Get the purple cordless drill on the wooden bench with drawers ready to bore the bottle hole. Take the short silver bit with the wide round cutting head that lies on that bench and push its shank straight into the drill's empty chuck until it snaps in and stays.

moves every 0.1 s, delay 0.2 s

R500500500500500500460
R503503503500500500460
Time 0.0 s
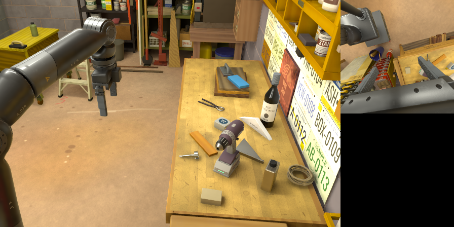C533 R452621452500600501508499600110e406587366

R508508507500500500460
R516515513
R522521518
R527526523500500500460
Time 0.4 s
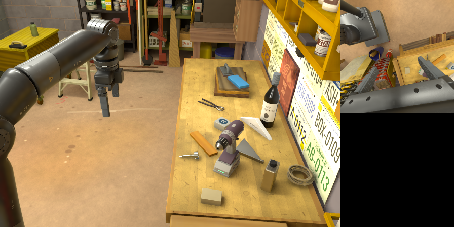C533 R454623454500600501508499600106e407587368

R531529526500500500460
R533530528500500500460
R534530529500500500461
R533530529
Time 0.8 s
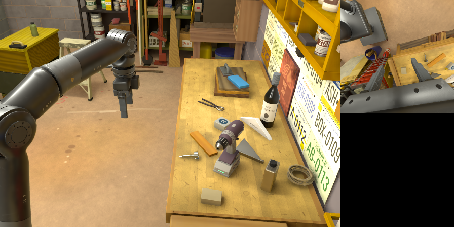C533 R466634464500600500508500600070e414589378

R534531528
R533531528
R533531528
R532531528
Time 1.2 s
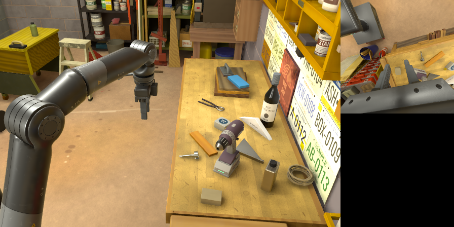C533 R480647477499600500508500600036e424594391

R533532528
R533533528
R532533527
R531534526
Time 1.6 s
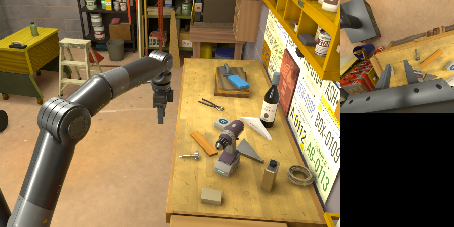C533 R493660489499600500508500600036e435604405

R530535526500501499500
R529537525
R528538525
R528540523
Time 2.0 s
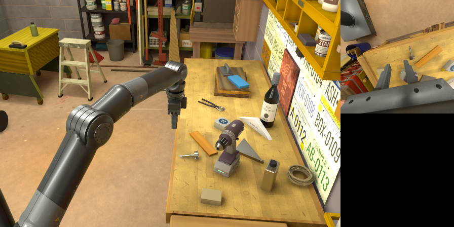C533 R506674500500600500509500600036e446617418

R526542521
R523544519
R519546517
R515545514
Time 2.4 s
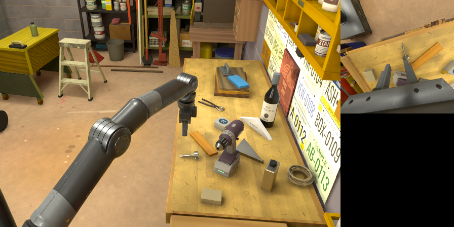C533 R517692510500600500509500600036e456636429

R511542510
R507535506
R503527502
R501519501
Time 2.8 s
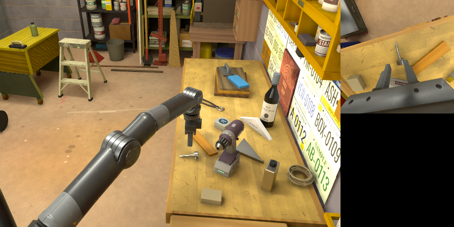C533 R523710515500600500509500600036e461653435

R500513500
R500507500
R500502500
hold
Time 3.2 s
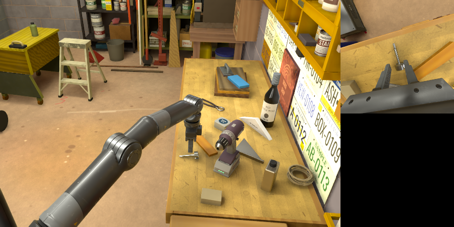C533 R523718516500600500509500600036e462655436

hold
R500501500
R500505500
R501510500500500500486
R502516501
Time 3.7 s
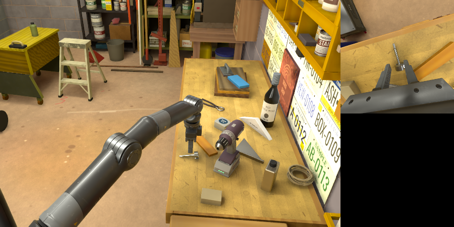C533 R523718516500600500509500600036e462655436

R502521501
R501521500
R500517500
R500511500
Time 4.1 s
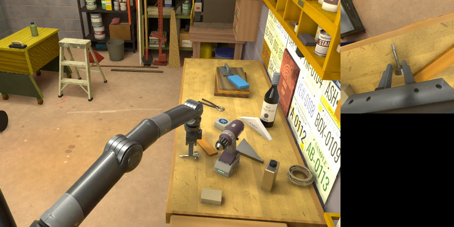C533 R524724516500600500509500600023e463658437

R500507500
hold
hold
hold
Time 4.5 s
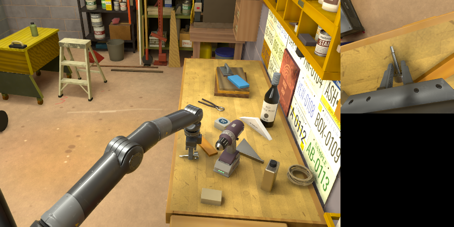C533 R524730516500600500509500600022e463659437

R500500500500500500478
hold
hold
hold
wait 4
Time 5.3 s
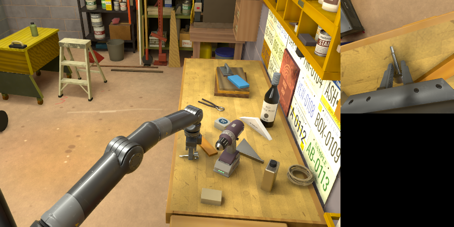C533 R524730516500600500509500600021e463659437

hold
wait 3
R500491500500501500500
R500482499500503501500
R500476497500508501500
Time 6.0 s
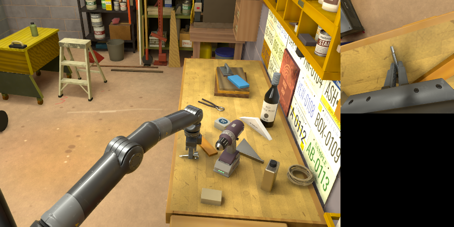C533 R524730516500600500509500600008e463659437

R500476496500513501500
R499476494501517501500
R499477491500519501500
R500477489500519501500
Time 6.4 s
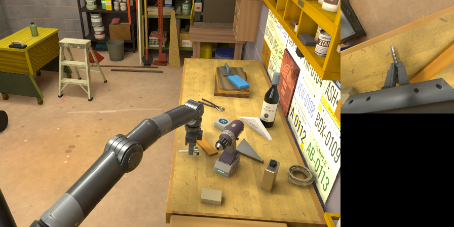C533 R524722515499600500519500598008e463657436

R499478488501519502500
R500479485501519501500
R500480484501519501500
R499482483501519501500
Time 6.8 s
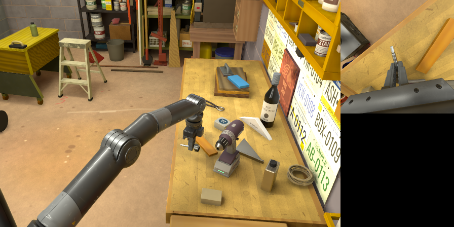C533 R524713511497600502545500589008e462648433

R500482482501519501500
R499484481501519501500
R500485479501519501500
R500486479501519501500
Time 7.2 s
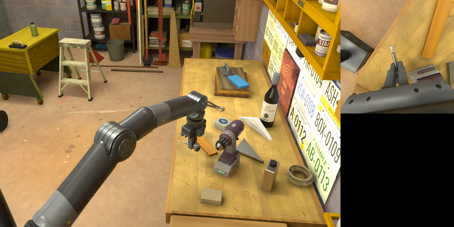C533 R524705504496600504568500573008e459637427

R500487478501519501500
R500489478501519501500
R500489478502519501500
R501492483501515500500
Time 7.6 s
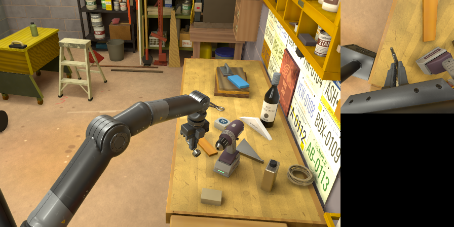C533 R524700495496600507586500551000e456627421

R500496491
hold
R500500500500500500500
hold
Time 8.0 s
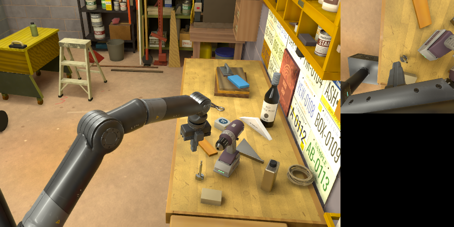C533 R524696489497600509594500533000e453621417

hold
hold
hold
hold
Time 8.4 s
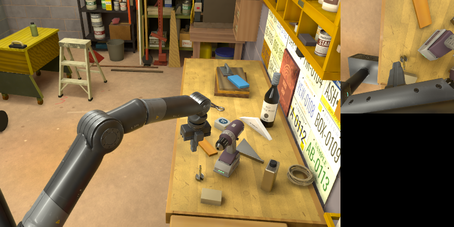C533 R524696489497600509594500533000e453621417

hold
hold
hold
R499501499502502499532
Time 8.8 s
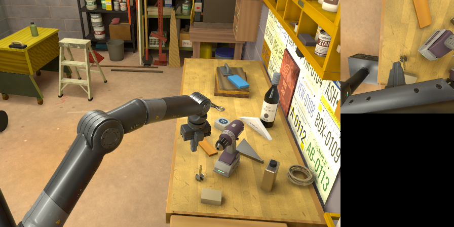C533 R524696489497600509594500533000e453621417

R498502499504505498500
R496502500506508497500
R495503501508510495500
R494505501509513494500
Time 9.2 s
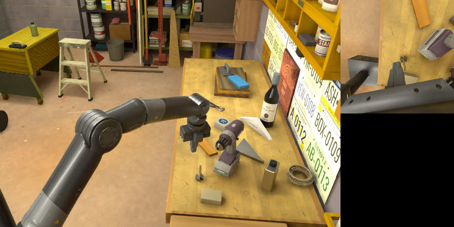C533 R524697488499599512595498530000e452619415

R494505500510514494500
R494505500511514494500
R495505499511514494500
R495505499511514494500
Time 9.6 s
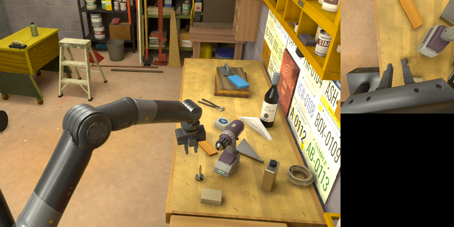C533 R522699489509597524599488512030e445612411

R495505499511515494500
R494505500511515494500
R495506499510514494500
R496505498510514494500
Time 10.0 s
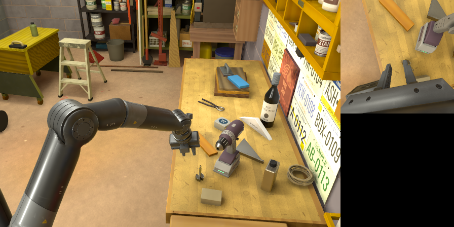C533 R520701488523590536597480488032e438606407

R496505498511514494500
R495505498511514494500
R496505498510515494500
R496505499510515494500
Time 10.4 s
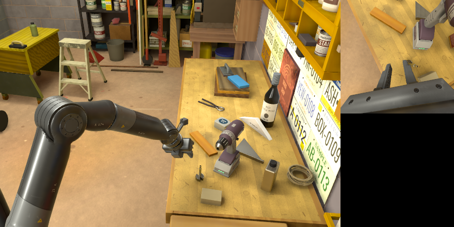C533 R518704488538582543591476465032e432603405

R496506498511514494500
R496505497511514493500
R496505497510514493500
R496506497510514494500e484506515
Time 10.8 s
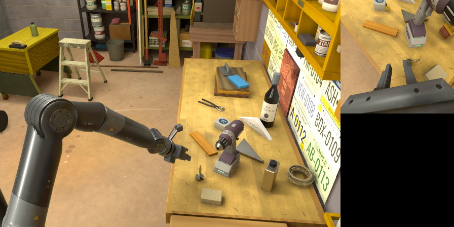C533 R516706487554571545579476443032e425602408

R498506496511515494500e489506514
R497506496511515494500
R497506496510515494500
R498507495510514494500
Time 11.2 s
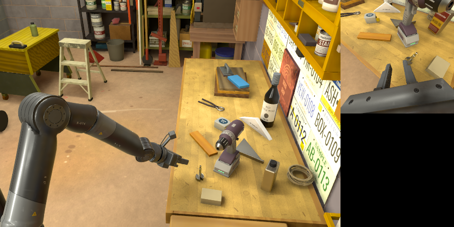C533 R515708485569559543563481425032e419604414

R498507496511514493500
R499508495511515493500
R500508496510515494500e491517522
R502507496510514494500e492518522
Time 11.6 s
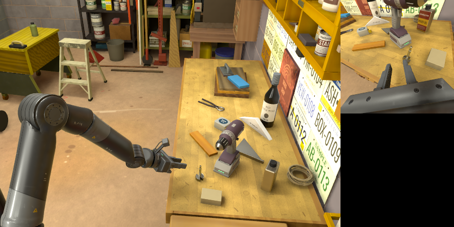C533 R514711484581546535545489411032e415609421

R504507495511514494500e495519522
R506506495511514494500
R508505496510514494500
R508504497509513494500
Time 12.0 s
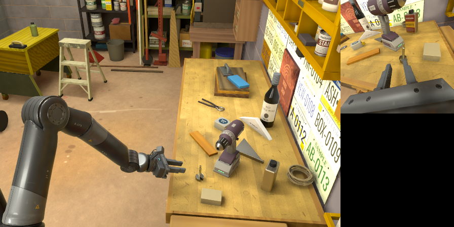C533 R514715482591535523524501403032e412616430

R508504497508512495500
R510503498506509496500
R511503499505506497500
R511502500
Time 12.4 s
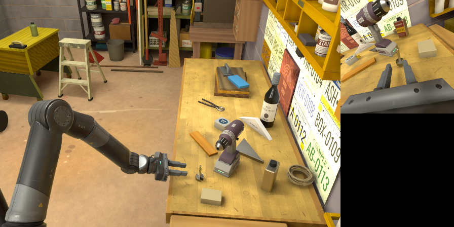C533 R518717480596525510506513401032e412623437

R508502500
R505501500
R503500500
hold
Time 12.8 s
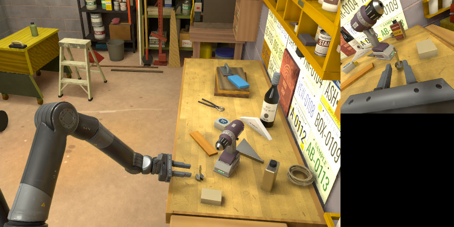C533 R522718480597522505501518402032e415626439

hold
hold
R505502500
R511503500500500500490
R518505500
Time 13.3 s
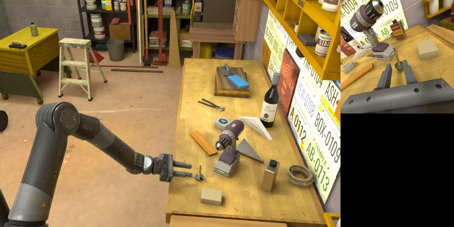C533 R523718480597522505501518402032e415627440

R521506500501500500500e510511506
R521505500
R517503500
R512502501
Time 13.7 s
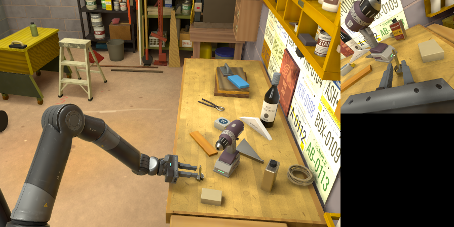C533 R529720480597522505501518402022e419630441

R507502501
hold
R501500500
R500500500500499500478
